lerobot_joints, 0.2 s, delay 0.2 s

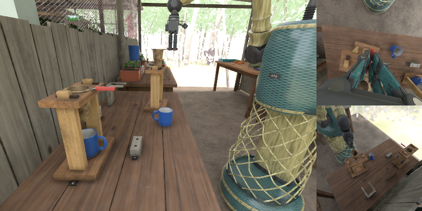R joints 160 -8 -27 108 20 -58 0, 642 -389 1167, 0 1 -100, 57 82 1, 9. Torso joints 599. Base. Camera 1170 537 1187, -40 -84 -36, -91 42 2
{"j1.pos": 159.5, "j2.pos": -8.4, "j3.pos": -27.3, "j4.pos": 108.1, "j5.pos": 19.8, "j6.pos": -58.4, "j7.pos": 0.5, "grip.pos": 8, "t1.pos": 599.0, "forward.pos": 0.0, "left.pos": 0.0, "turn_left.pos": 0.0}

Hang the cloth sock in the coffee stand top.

{"j1.pos": 155.3, "j2.pos": -7.1, "j3.pos": -26.1, "j4.pos": 111.7, "j5.pos": 22.3, "j6.pos": -50.8, "j7.pos": -1.4, "grip.pos": 8, "t1.pos": 598.0, "forward.pos": 0.0, "left.pos": 0.0, "turn_left.pos": 0.0}
